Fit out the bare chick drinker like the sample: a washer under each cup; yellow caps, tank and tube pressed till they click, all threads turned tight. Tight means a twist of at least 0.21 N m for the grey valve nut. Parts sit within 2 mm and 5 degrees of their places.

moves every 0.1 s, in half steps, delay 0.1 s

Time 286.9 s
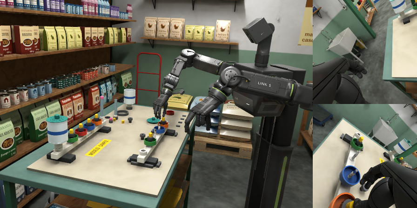C516 R510615597500600500439500421028t514520603i520561605m505561605r492534555l482533550e549546682 L537582469499600500591500541069t513502605i520420605m505420605r492467555l482467550e631549467

Rt489482501
Rt489482501
R493540512
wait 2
R493540512
R493538512499500504500
R492538510t490482500
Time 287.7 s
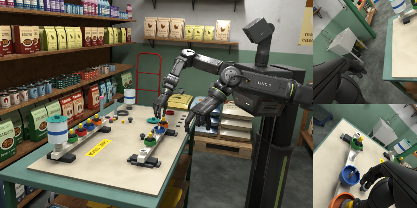C516 R510615597500600500439500421028t514520604i520561605m505561605r492534555l482533550e549546681 L537582469499600500591501541069t513502605i520420605m505420605r492467555l482467550e631549467

hold
Rt490483501
hold
hold
R493538512t491485501
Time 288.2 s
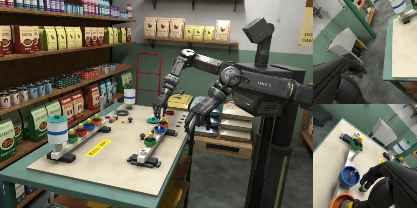C516 R510614596499600500439500421030t514518604i520561605m505561605r492534555l482533550e548546681 L537582469499600500591501541069t513502605i520420605m505420605r492467555l482467550e631549467

R491540512
R492540510
R495540509t491486500
R496540509t491487500
R498540512
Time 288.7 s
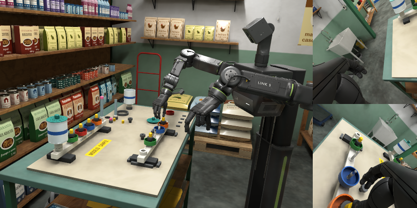C516 R510614596500600500439500421031t513517604i520561605m505561605r492534555l482533550e548546681 L537582469499600500591500541069t513502605i520420605m505420605r492467555l482467550e631549467

Rt492489500
R496538516t493489501
R495538518t493489501
R494538517t494489501
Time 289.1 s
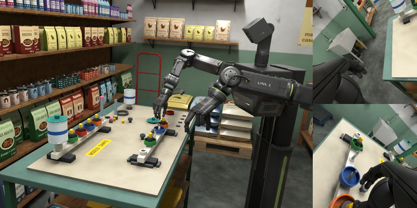C516 R510615596499600501439500421030t513518604i520561605m505561605r492534555l482533550e548546681 L537582469499600500591500541069t513502605i520420605m505420605r492467555l482467550e631549467

R492538514
R492538510
Rt493488502
hold
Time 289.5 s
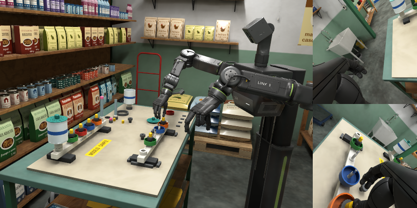C516 R510615596499600500439500421030t514518604i520561605m505561605r492534555l482533550e548546681 L537582469499600500591501541069t513502605i520420605m505420605r492467555l482467550e631549467

hold
Rt493489501
hold
Rt493490501
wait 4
Rt493491501
hold
hold
R497522507t493492502e499506502
R498504506
R501492503
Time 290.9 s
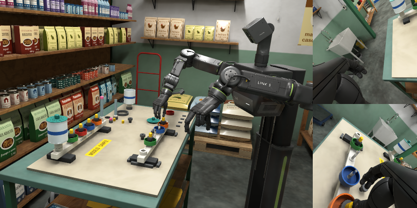C516 R510614596500600501439500421029t513519605i520561605m505561605r492534555l482533550e548545681 L536582469499600500591500541069t513502605i520420605m505420605r492467555l482467550e631549467

R502484501
R506482502
Rt501500499
Rt504506499
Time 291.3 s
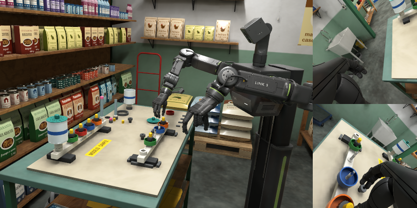C516 R510612596499600500439499421037t508511606i520561605m505561605r492534555l482533550e549544682 L535582470500600500591500541069t513502605i520420605m505420605r492467555l482467550e631549467

Rt505506499
Rt503504499
hold
hold
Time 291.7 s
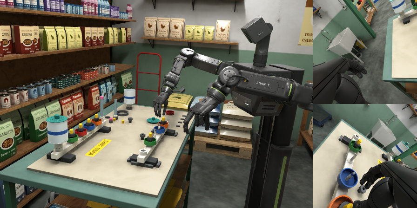C516 R510612596499600500439499421031t512517604i520561605m505561605r492534555l482533550e549544682 L536582469500600500591500541069t513502605i520420605m505420605r492467555l482467550e631549467

hold
R501500503
hold
hold
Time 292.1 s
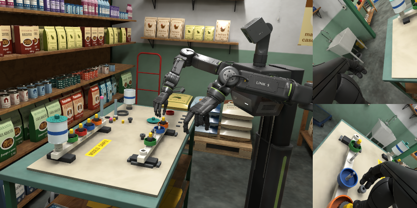C516 R510612596498600500439499421030t512518604i520561605m505561605r492534555l482533550e549544682 L536582469500600500591500541069t513502605i520420605m505420605r492467555l482467550e632549466

hold
hold
R513502516
R523506528
R526514532
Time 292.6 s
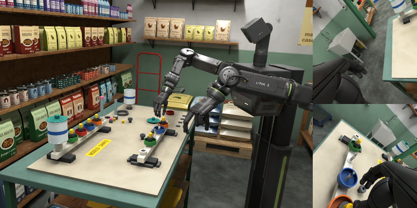C516 R511612597499600500439499421030t512518604i520561605m505561605r492534555l482533550e550544684 L536582469500600500591500541069t513502605i520420605m505420605r492467555l482467550e632549466

R522520526
R513526516
R507526509
R505522504
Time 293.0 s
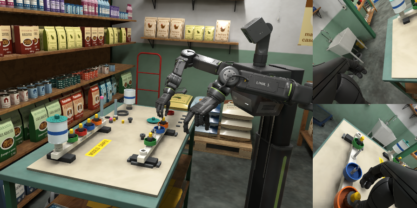C516 R514615601498600500439499421030t512518604i520561605m505561605r492534555l482533550e551547687 L536582470500600500591500541069t513502605i520420605m505420605r492467555l482467550e631549466

R503516503
hold
R501504503
hold
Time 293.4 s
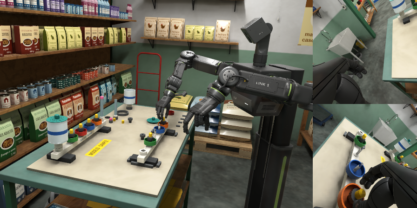C516 R514618601499600500439499421030t512518604i520561605m505561605r492534555l482533550e551548687 L536582469500600500591500541069t513502605i520420605m505420605r492467555l482467550e632549466

hold
hold
Rt500502500i500498500m500498500
Rt500504500i500495500m500496500
R504498501500502500500t500504500m500496500
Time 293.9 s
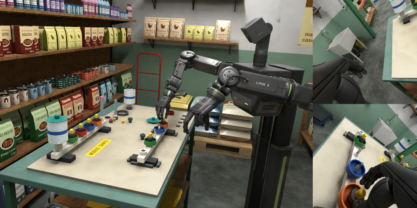C516 R514618601499600500439499421027t512519604i520559605m505559605r492534555l482533550e551548687 L536582469500600500591500541069t513502605i520420605m505420605r492467555l482467550e632549466

Rt500504500i500495500m500496500
Rt500504500i500495500m500496500
Rt500504500i500495500m500496500
R502500501500502500500t500504500i500495500m500496500
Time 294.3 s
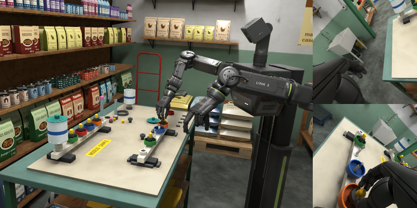C516 R514618601499600500438499421016t513524604i520552605m505554605r492534555l482533550e551548687 L536582469500600500591500541069t513502605i520420605m505420605r492467555l482467550e632549466

Rt500504500i500495500m500496500
Rt500504500i500495500m500496500
Rt500499500i499495500m500501500
R501500503499502502500t500502500i499499500m500499500
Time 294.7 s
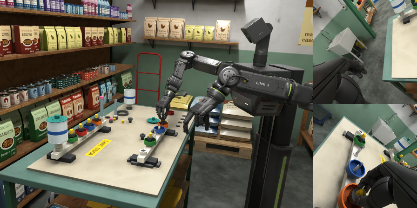C516 R514618601499600500437499422011t513526605i521547606m505551605r492534555l482533550e551548686 L536582469500600500591500541069t513502605i520420605m505420605r492467555l482467550e632549466

Rt501507498i499498499m500497499r500500499l500500499
R501498503500498500500t501511497i499496498m500495498r500500497l500500498
R501496503500496500500t501508497i499496498m500497498
R501494503t500509497m500496498r500500497l501500498
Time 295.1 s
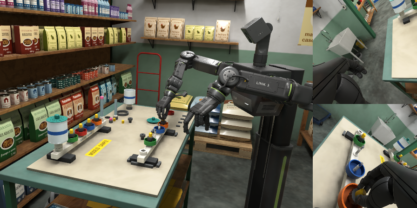C516 R514618601498600500438499422009t513527604i520547605m505550605r492534553l482533549e551548687 L536582469500600500591500541069t513502605i520420605m505420605r492467555l482467550e632549466

Rl501501498
Rt500510497i499495498r500500498
Rt500511497i499494498m500495498r500500498l500500498
Rt501512497r500500498l500500498
Rr500500498
Rm499494498r500501498l500500498
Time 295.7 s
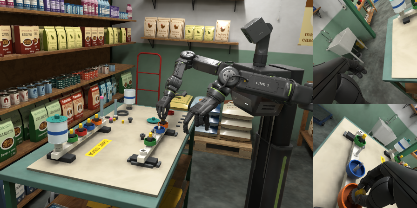C516 R514618601498600500438499421009t513528605i520548605m506551605r492534549l482534545e551548687 L536582469500600500591500541069t513502605i520420605m505420605r492467555l482467550e632549466

Rt500511496
hold
hold
R501498503r499501499l500501499
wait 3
Rt500507498i499497499m500497499
R502494501t500501500i500499500m500499500
Rt500499500i500501500m500501500
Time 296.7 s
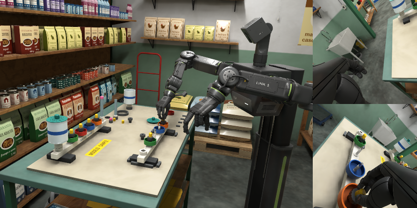C516 R514618601498600500438499421010t513527605i520548606m505551606r491535547l482534543e551548687 L536582469500600500591500541069t513502605i520420605m505420605r492467555l482467550e632549466

Rt500499500i500501500m500502500
R503490503t500499500i500502500m500502500
R503484503t500498500i500503500m500503500
R503472503t500493500i500509500m500507500r500500501l500500501
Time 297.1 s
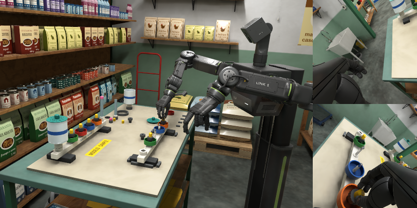C516 R514616601498600500438498421014t513525605i521550606m505553606r491535547l482534543e551547687 L536582469500600500591500541069t513502605i520420605m505420605r492467555l482467550e632549466

R501464503500502500500t500488500i500514500m500512500r500499503l500499502
R491464513500512500500t500487500i500515500m500513500l500499505
R477468526500522500500t500492500r500499505
R460486542500534500500
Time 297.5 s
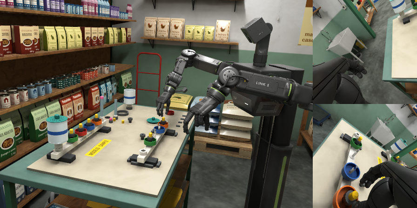C516 R513611602498600500435499424042t513512605i521566606m505567606r491534551l481533547e553545688 L536582469500600500591500541069t513502605i520420605m505420605r492467555l482467550e632549466

R446502556500542500500i499501500r500500504
R435518567501546498500r500500502l501500501e505512510
R432524570501548498500r500500502e503510508
R431526572500550500500l500500501e500514504
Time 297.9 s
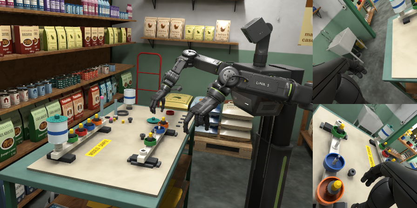C516 R503613612499600500418499442044t513511605i520567606m505568606r491534555l482533549e554547691 L536582470500600500591500541069t513502605i520420605m505420605r492467555l482467550e632549466

R434524571500550500500l500500501e500514504
R434524571500550500500e497516501
R434526571500550500500e493516495
R432526570500550500500e489516489
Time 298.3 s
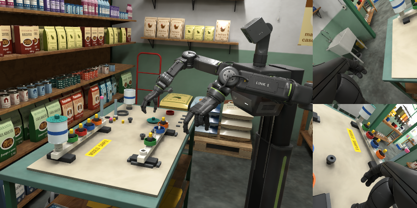C516 R492617623500600500406500467044t513511605i520567606m505568606r491534556l482533549e554549691 L536582470500600500591500541069t513502605i520420605m505420605r492467555l482467550e632549466

R432526570500550500500e488514487
R432526570500550500500e487514484
R432524570501550503500e483514478
R432524570501548503500
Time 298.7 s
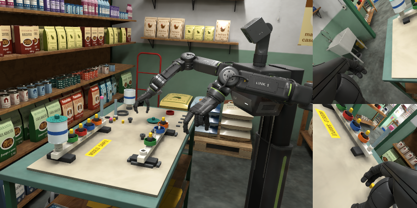C516 R481621634501600500400501494044t513511605i520567606m505568606r491534556l482533550e552551689 L536582470500600500591500541069t513502605i520420605m505420605r492467555l482467550e632549466

R432524570502548501500
R435524567500546500500
R442522561500544500500
R453518550499536502500
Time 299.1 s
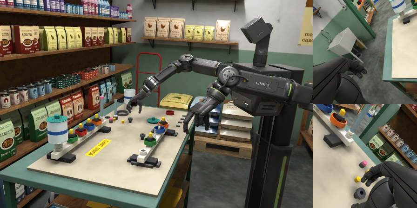C516 R470625645501600500402501520044t513511605i520567606m505568606r491534556l482533550e549554685 L536582470500600500591500541069t513502605i520420605m505420605r492467555l482467550e632549466

R463512539501528503500
R478508524502518501500
R491502512
R499500504
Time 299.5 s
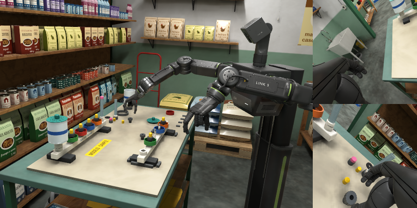C516 R465627650501600500405500533044t513511605i520567606m505568606r491534556l482533550e547556682 L536582470500600500591500541069t513502605i520420605m505420605r492467555l482467550e632549466

hold
hold
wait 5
R502516501499500502500
R502534501
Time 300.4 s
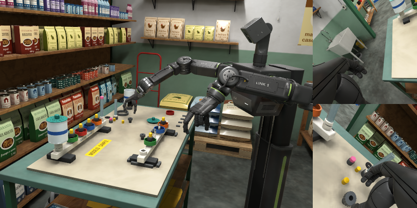C516 R465628650500600500406500533044t513511605i520567606m505568606r491534556l482533550e547557682 L536582470500600500591500541069t513502605i520420605m505420605r492467555l482467550e632549466

R502550501e494522487
R502552501e491522484
R504546501
R503532503
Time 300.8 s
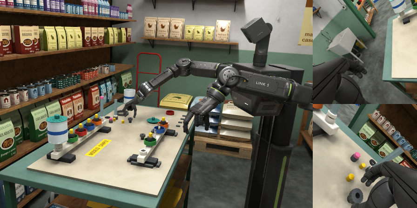C516 R465636650500600500406500533044t513511605i520567606m505568606r491534556l482533550e546560680 L536582470500600500591500541069t513502605i520420605m505420605r492467555l482467550e632549466

R502518501
R502508501
hold
hold
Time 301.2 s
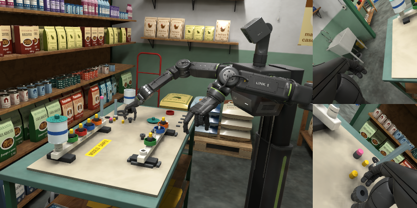C516 R465638650500600500406500533044t513511605i520567606m505568606r491534556l482533550e546561679 L536582470500600500591500541069t513502605i520420605m505420605r492467555l482467550e632549466

hold
Rt500505500i500495500m500494500
hold
Rt500505500i500494500m500494500
R502498501500502500500t500505500i500494500m500494500
Rt500505500i500494500m500494500
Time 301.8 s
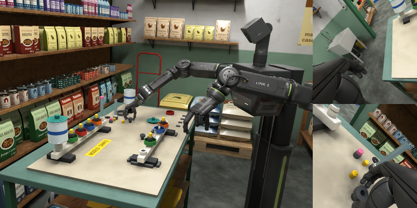C516 R465638650500600500406500533033t513516605i520561606m505561606r491534556l482533550e546561679 L536582470500600500591500541069t513502605i520420605m505420605r492467555l482467550e632549466

Rt499505500i500493500m500494500
Rt499505499i500493499m500494499
Rt500501499i500493499m500494499
R504498501500502500500t501505499i500498499m500498499
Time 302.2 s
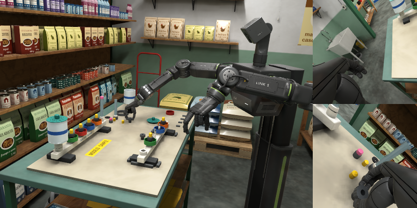C516 R465638650500600500406500534022t512519605i520554606m505555606r491534556l482533550e546561679 L536582470500600500591500541069t513502605i520420605m505420605r492467555l482467550e632549466

R504496501t501511498i500498499m500498499r500500498l501500499
R502486501t502516496i499496498m500496498l501500498
R503474499500498500500i499494499m500494498r500500497
R509462488499480502500t501513497i499493498m500493497l500500498
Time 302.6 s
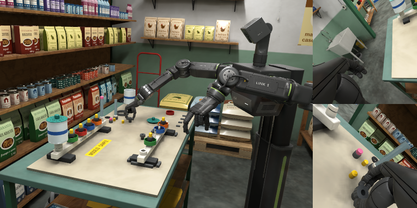C516 R465637650500600500406500535020t513522604i520554605m505555606r491534554l482533548e546561679 L536582470500600500591500541069t513502605i520420605m505420605r492467555l482467550e632549466

R520454476500458500500t501512497r500500498l500500498
R535454454500434500500r500500498e520472536
R547456434498418499500r500500498l500500498e521470534
R554462420498408499500
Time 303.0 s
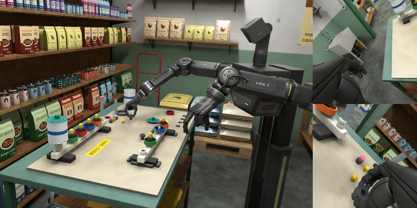C516 R468631645500600500401500512020t513521604i520554605m505555605r492534551l482533546e549556685 L536582470500600500591500541069t513502605i520420605m505420605r492467555l482467550e632549466

R559466414498404499500r500500498l500501498
R558468411500404500500
R560468412499404502500
R560466412497402501500r500501498l500501499
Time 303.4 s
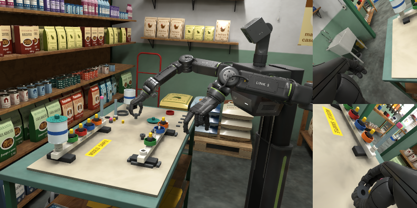C516 R477625632500600500408500461020t513521604i520554605m506555605r492533549l482534544e551554688 L536582470500600500591500541069t513502605i520420605m505420605r492467555l482467550e632549466

R561466410498402499500
R561466410498402499500
R561468410498402499500e478522468
R561468410498402499500e474520458
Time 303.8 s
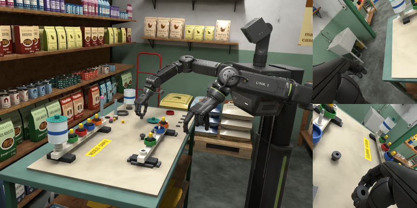C516 R486620617500600501441500419020t513521604i520553605m506555605r492534548l482535543e550556686 L536582470500600500591500541069t513502605i520420605m505420605r492467555l482467550e632549466

R561468410498400499500r500501499e468520445
R561466408498400499500e464520432
R561468408498402499500e462518421
R561468410498402499500e465514414
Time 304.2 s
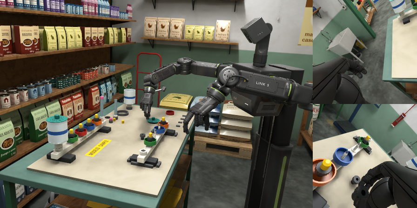C516 R495615603499600501492500400020t513521604i520553605m506555605r492535547l482535543e545559677 L536582470500600500591500541069t513502605i520420605m505420605r492467555l482467550e632549466

R560468412498404499500e464510400
R558470415498408499500e466506393
R554478422498414499500e475504394
R543494439500428500500e481502405
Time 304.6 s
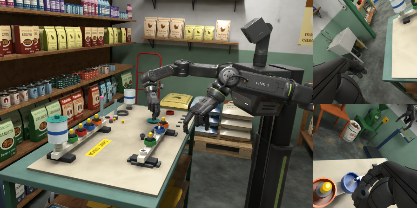C516 R504610588500600500544500410020t513521604i520553605m506555605r492535547l482535543e540560662 L536582469500600500591500541069t513502605i520420605m505420605r492467555l482467550e632549466

R531508458500446500500e487498422 Le497496501
R519512479500466500500e492498448
R509508493
hold
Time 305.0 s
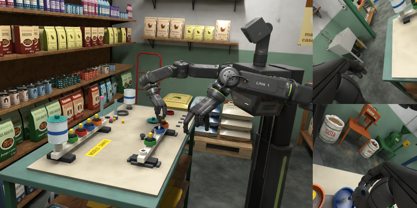C516 R509611581500600500568500427020t513521604i520553605m506555605r492535547l482535543e538559652 L536582469500600500591500541069t513502605i520420605m505420605r492467555l482467550e632549467

hold
hold
hold
hold
hold
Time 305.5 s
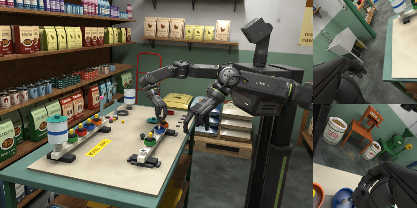C516 R509611581500600500569500428020t513521604i520553605m506555605r492535547l482535543e538559652 L536582469500600500591500541069t513502605i520420605m505420605r492467555l482467550e632549467

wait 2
R502500505
R502500507
R501504509
R502508507
R502510505
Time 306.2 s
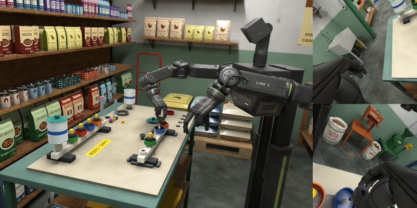C516 R509612582500600500569500428020t513521604i520553605m506555605r492535547l482535543e538560653 L536582469500600500591500541069t513502605i520420605m505420605r492467555l482467550e632549467

R503512503
R503514503
R501514503
R501514503
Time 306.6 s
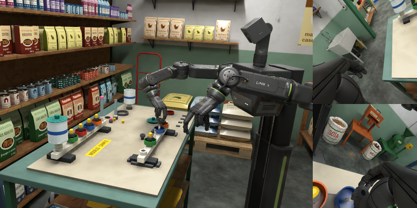C516 R509614582500600500569500428020t513521604i520553605m506555605r492535547l482535543e538561653 L536582469500600500591500541069t513502605i520420605m505420605r492467555l482467550e632549467

R501514503
R504514501
R504514501
R503514503
